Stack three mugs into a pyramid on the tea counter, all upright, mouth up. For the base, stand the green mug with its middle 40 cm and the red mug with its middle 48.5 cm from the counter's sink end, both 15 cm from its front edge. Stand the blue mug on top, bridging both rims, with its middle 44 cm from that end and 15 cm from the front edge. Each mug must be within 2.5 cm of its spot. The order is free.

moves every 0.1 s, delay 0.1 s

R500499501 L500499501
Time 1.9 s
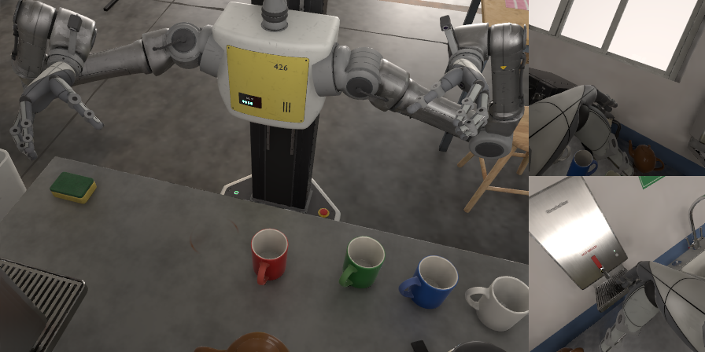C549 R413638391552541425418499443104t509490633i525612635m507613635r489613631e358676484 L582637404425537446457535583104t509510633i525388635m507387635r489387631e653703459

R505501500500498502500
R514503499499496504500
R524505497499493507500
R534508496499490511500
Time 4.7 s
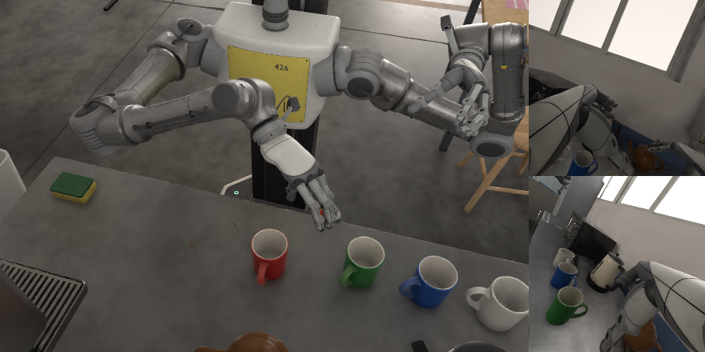C549 R528670374521593470554463424104t509490633i525612635m507613635r489613631e418658419 L583637404425537446457535583104t509510633i525388635m507387635r489387631e653703459

R546515494498488512500e547494489
R548519494498489510500e548496491
R544524495499492508500e544495494
R537527496499495504500e534486498
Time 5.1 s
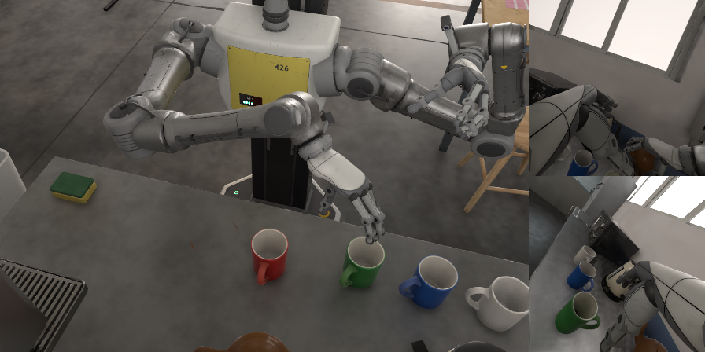C549 R547678372509595470572473436104t509490633i525612635m507613635r489613631e437655414 L583637404425537446457535583104t509510633i525388635m507387635r489387631e653703459

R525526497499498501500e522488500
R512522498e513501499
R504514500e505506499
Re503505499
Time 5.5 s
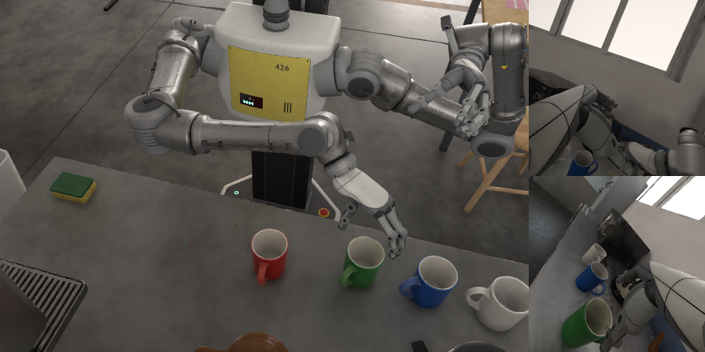C549 R557689371507595470575475438104t509490633i525612635m507613635r489613631e447651414 L583637404425537446457535583104t509510633i525388635m507387635r489387631e653702459

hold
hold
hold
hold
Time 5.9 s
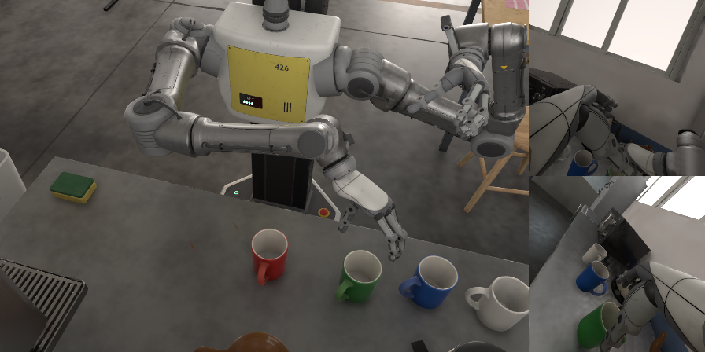C549 R557690370508595470574475438104t509490633i525612635m507613635r489613631e448652414 L583637404424537446457535583104t509510633i525388635m507387635r489387631e653703459

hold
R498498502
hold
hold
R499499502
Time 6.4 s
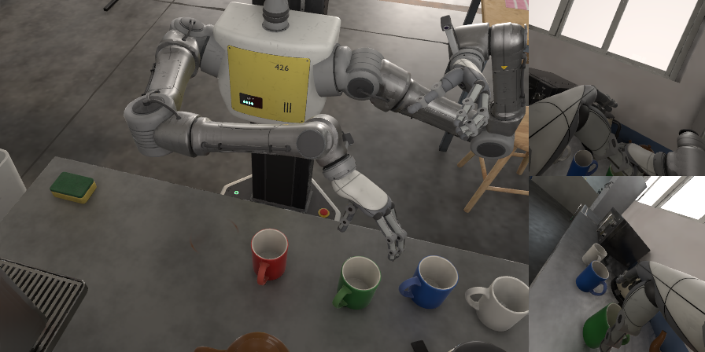C549 R557689371508595470574474438104t509490633i525612635m507613635r489613631e447652414 L583637404424537446457535583104t509510633i525388635m507387635r489387631e653703459

hold
R498499499
R496498490
R493499480
R492503473e500503500
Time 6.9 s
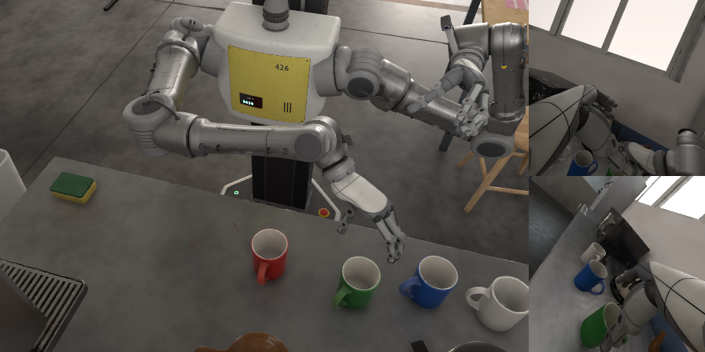C549 R556689368508595470574474438104t509490633i525612635m507613635r489613631e447653414 L583637404424537446457535583104t509510633i525388635m507387635r489387631e653703459

R492509474e502498500
R494518483
R496526493
R498530499
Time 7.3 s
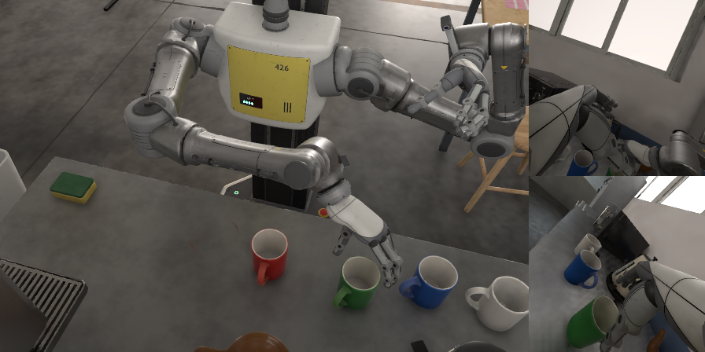C549 R553695358508595470574475438104t509490633i525612635m507613635r489613631e447653414 L583637404425537446457535583104t509510633i525388635m507387635r489387631e653702459

R499528501
R499524501
R499518501
R499509501
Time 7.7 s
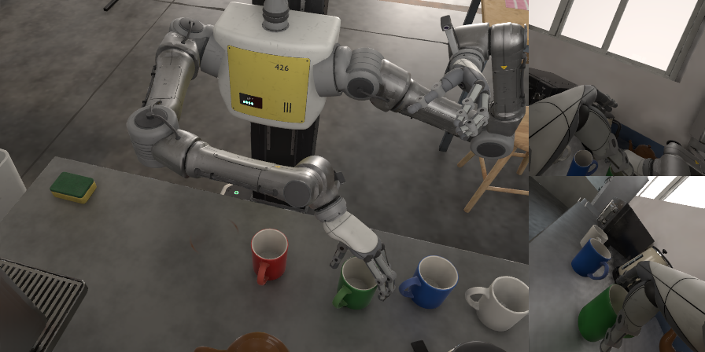C549 R553707358508595470574474438104t509490633i525612635m507613635r489613631e446660413 L583637404425537446457535583104t509510633i525388635m507387635r489387631e653703459

hold
hold
Rt500502501i500498501m500498500r500498500
Rt501505501i500495501m500495500r500495500
Rt501506500i500496500m500495500r500495500
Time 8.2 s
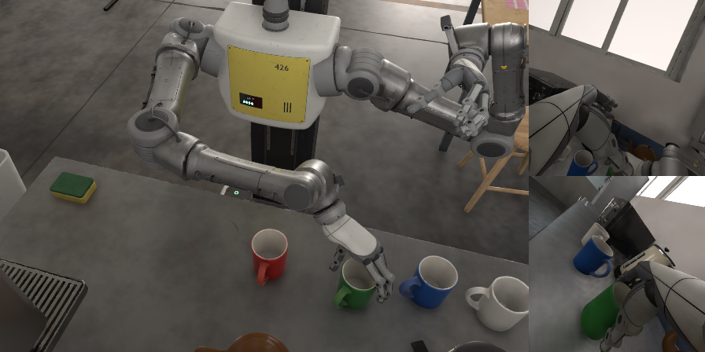C549 R553708358508595470574474438103t509491633i525610636m507612635r489612631e446661413 L583637404424537446457535583104t509510633i525388635m507387635r489387631e653703459

Rt501505500i500500499m500495500r500495500
Rt501504500i500507498m500495500r500495500
Rt501505500m500495500r500495500
Rt501505500m500495500r500495500
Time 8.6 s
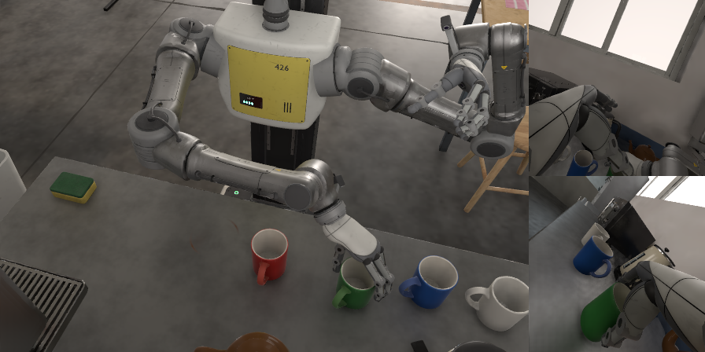C549 R553708358508595470574474438092t510498634i525608636m506605635r489605631e446661413 L583637404424537446457535583104t509510633i525388635m507387635r489387631e653703459

Rt501505500m500495500r500495500
R500499502t500501500m500495500r500495500
Rm500495500r500495500
Rt500499500m500495500r500495500
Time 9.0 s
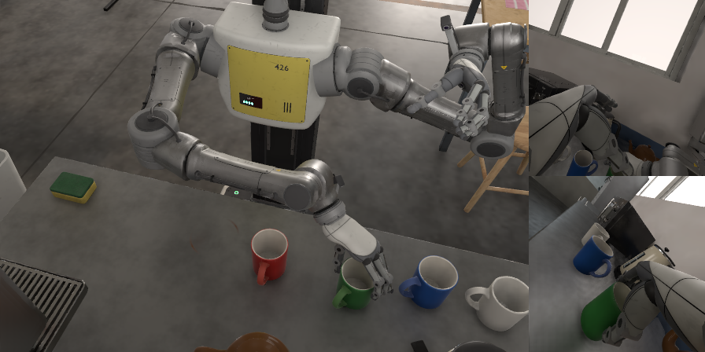C549 R553708358508595470574474438087t511502634i525612635m506598635r489598631e446661413 L583637404424537446457535583104t509510633i525388635m507387635r489387631e653703459

Rm500495500r500495500
Rt500503500i500499500m500499500r500503500
Rt501517500i500492502m500496499
Rt502530498i499485503m500493499
Rt502536497i499484503m500489499
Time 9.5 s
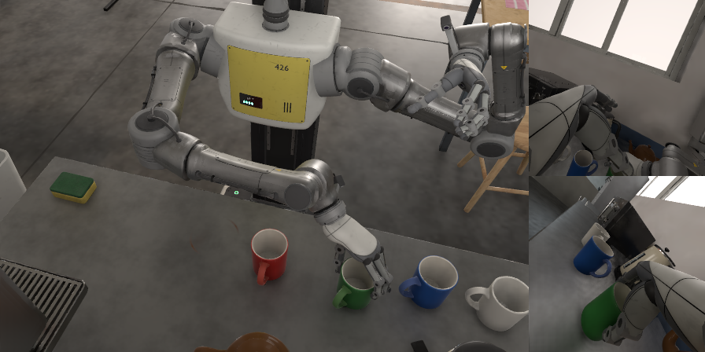C549 R553708358508595470574474438081t511504634i525605637m506596635r489598631e447661413 L583637404424537446457535583104t509510633i525388635m507387635r489387631e653703459

Rt502536496i499487502m500489499
Rt502537496i499487502m500487499r500499500
R499498501t502537495
R499492501t502538495
R499485501t502538495i499489501
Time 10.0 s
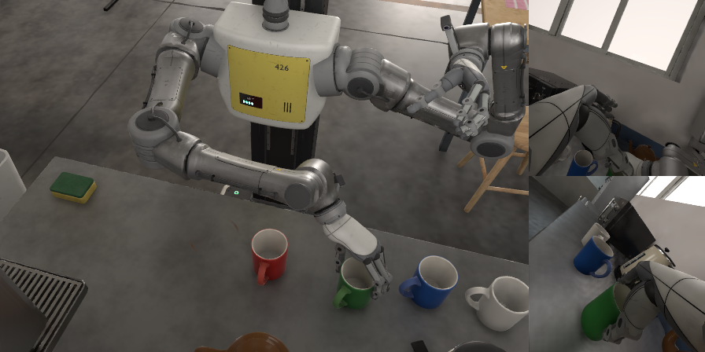C549 R553708358508595470574475438078t511504634i525602638m506594635r489598631e447661413 L583637404424537446457535583104t509510633i525388635m507387635r489387631e653703459

R499477501t502537495 L499499502
R499475502t502536495m500487498
R499477502t502536495
R500484502t502536495
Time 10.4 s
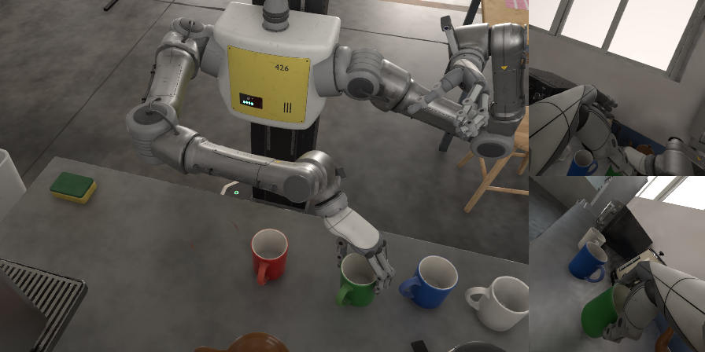C549 R553701358508595470574475438075t511506634i525600638m507594636r489598631e446657413 L583637403424537446457535583104t509510633i525388635m507387635r489387631e653703459

R500491501t501536495
Rt501536495
Rt501536495m499487498
Rt501536495i500492501
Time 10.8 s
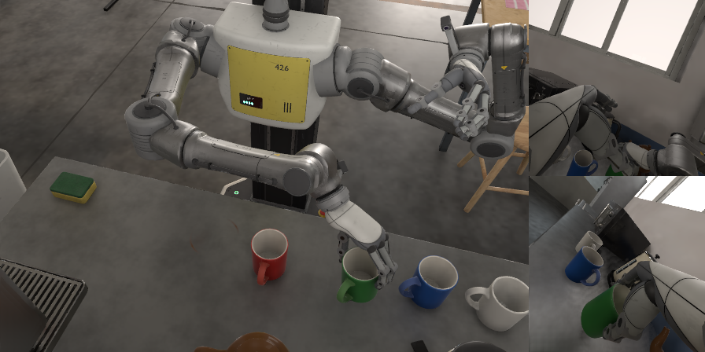C549 R553697358508595470574475438075t511506634i525600638m507594636r489598631e447654414 L583637403424537446457535583104t509510633i525388635m507387635r489387631e653703459

R499496502t501536495
R498486503500500501500t501536495
R495475504500501501500t501536495
R488464506500502501500t501536495
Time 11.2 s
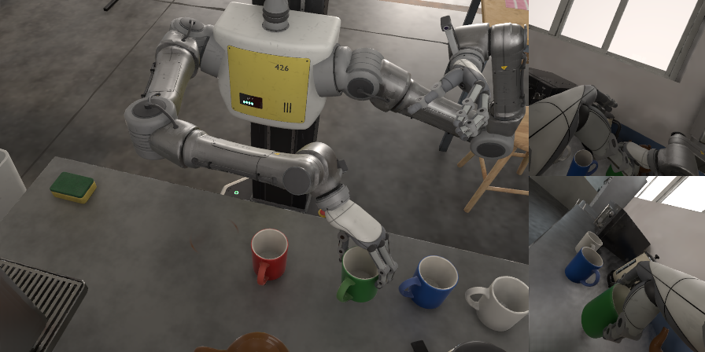C549 R553695358507595470574475438075t511506634i525600638m507594636r489598631e447653414 L583637403424537446457535583104t509510633i525388635m507387635r489387631e653703459

R478460510500503501500t501536495
R465465514500503501500t501536495
R455474518500503501500t501536495e462488508
R450485520501503501500t501536495
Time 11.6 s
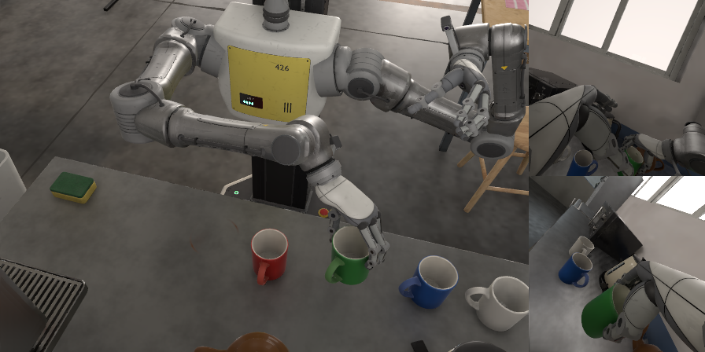C549 R544681361505595470572476435075t511506634i525600638m507594636r489598631e439644416 L583637404424536446457535583104t509510633i525388635m507387635r489387631e653703459

R448493521501503501500t501536495i499493501
R448496521501503501500t501536495
R448498521502503502500t501536495
R448499521502503502500t501536495
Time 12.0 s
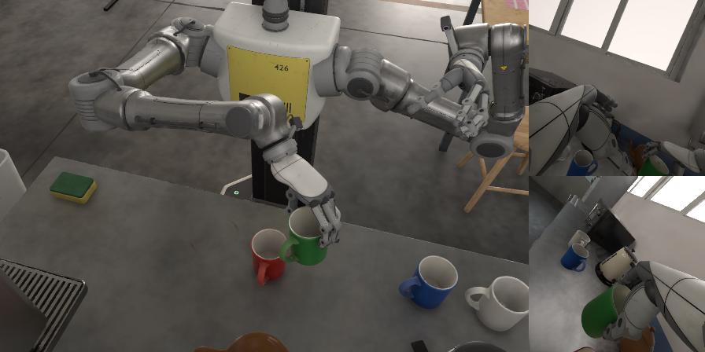C549 R523677369504595470570476432075t511506634i525600638m507594636r489598631e419641421 L583637403424536446457535583104t509510633i525388635m507387635r489387631e653703459

R447499521501503502500t501536495
R447499522501503502500t501536495
R447499522501504501500t501536495m500487498
R447499521502504501500t501536495
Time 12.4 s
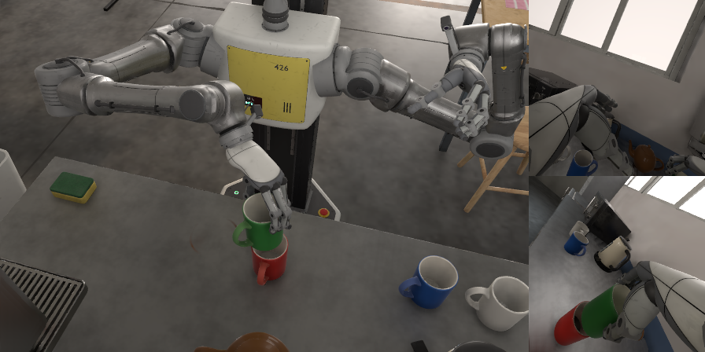C549 R501677377500596471567478429075t511506634i525600638m506594636r489598631e400641431 L583637403424536446457535583104t509510633i525388635m507387635r489387631e653703459

R447499521502503502500t501536495
R447499521501503502500t501536495
R448499521501503501500t501536495
R448500521501503501500t501536495
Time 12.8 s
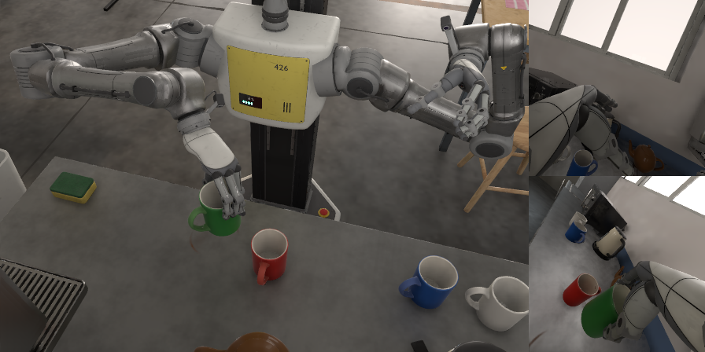C549 R480677386498596472564479426075t511506634i525600638m507594636r489598631e382642446 L583637403424536446457535583104t509510633i525388635m507387635r489387631e653703459

R448502521501503502500t501536495
R449509521502503502500t501536495
R452518520502503501500t501536495i499494501
R458529516501503501500t501536495
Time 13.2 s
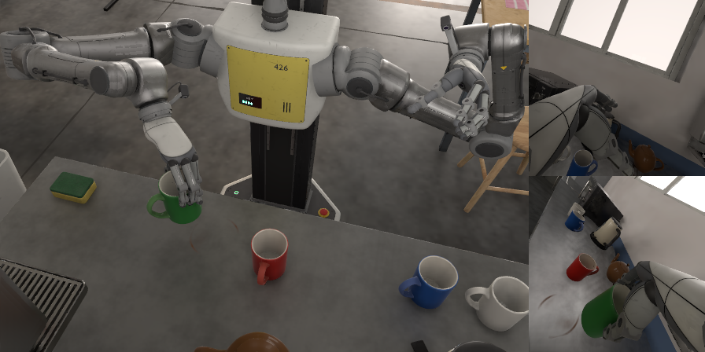C549 R458679394495596473561481423075t511506634i525600638m507594636r489598631e368644465 L583637404424536446457535583104t509510633i525388635m507387635r489387631e653703459

R467538513501503501500t500536495
R479543509501502501500t500534495i500493501
R488541506t500534495e495514510
R494533503t500534495
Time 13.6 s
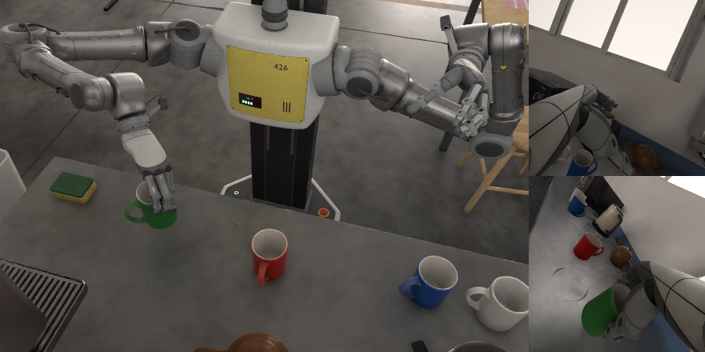C549 R444694399493596474558482420075t511507634i525601638m507596636r489598631e360651479 L582637404424537446457535583104t509510633i525388635m507387635r489387631e653703459

R498524502t500534495
R500517502t500534495
R500512502t500534495
R500506502t500534495
